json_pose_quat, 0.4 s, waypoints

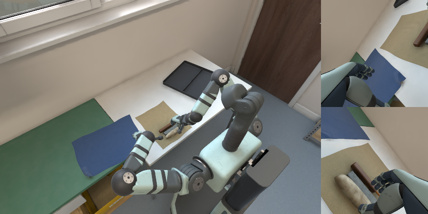R 405 -15 853, 1 1 -100, 100 0 1, 46, tips 13 10 105, 18 69 106, 3 68 105, -11 69 103. L 427 231 898, 1 0 -100, -99 15 -1, 81, tips 13 11 103, 18 -89 104, 3 -90 106, -11 -90 102. Base. Camera -92 504 1875, 51 -41 -76, -63 -78 -1
{"right": {"position": [0.405, -0.015, 0.853], "rotation": [0.001, 0.707, 0.707, 0.004], "gripper": 0.046, "thumb": [0.013, 0.010, 0.105], "index": [0.018, 0.069, 0.106], "middle": [0.003, 0.068, 0.105], "ring": [-0.011, 0.069, 0.103]}, "left": {"position": [0.427, 0.231, 0.898], "rotation": [0.003, -0.653, 0.757, -0.002], "gripper": 0.081, "thumb": [0.013, 0.011, 0.103], "index": [0.018, -0.089, 0.104], "middle": [0.003, -0.090, 0.106], "ring": [-0.011, -0.090, 0.102]}, "base": [0.000, 0.000, 0.000]}

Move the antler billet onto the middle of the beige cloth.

{"right": {"position": [0.398, -0.010, 0.813], "rotation": [0.000, 0.704, 0.710, 0.004], "gripper": 0.047, "index": [0.018, 0.068, 0.106], "ring": [-0.011, 0.068, 0.103]}, "left": {"position": [0.428, 0.232, 0.898], "gripper": 0.080, "index": [0.017, -0.090, 0.105]}, "base": [0.000, 0.000, -0.001]}
